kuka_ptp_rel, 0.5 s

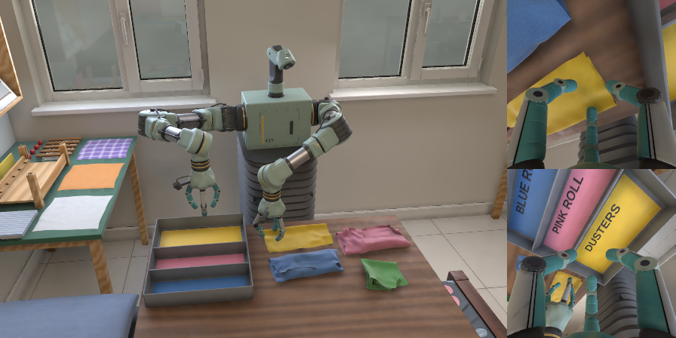R joints 113 54 -106 97 -113 112 5, 495 -337 188, 0 0 -100, -100 1 0, 50, tips 0 -33 146, 29 16 147, -28 17 147. L joints 103 -8 -119 77 -90 76 -35, 483 -102 44, 0 0 -100, -1 -100 0, 50, tips 0 33 147, 29 -16 147, -29 -16 147. Torso joints 240. Base. Camera 1727 -330 973, -88 12 -47, 14 99 -2

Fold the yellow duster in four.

R: GRIP(49.9)
L: PTP_REL {A1 -1.75, A2 -1.76, A3 -0.50, A4 -2.50, A5 -0.33, A6 -0.39, A7 -0.14}
L: GRIP(45.2)
L: SET_thumb({thumb_x 0.0, thumb_y -1.8, thumb_z 0.1})
L: SET_index({index_x -2.5, index_y 1.3, index_z -0.1})
L: SET_middle({middle_x 2.2, middle_y 1.0, middle_z -0.1})
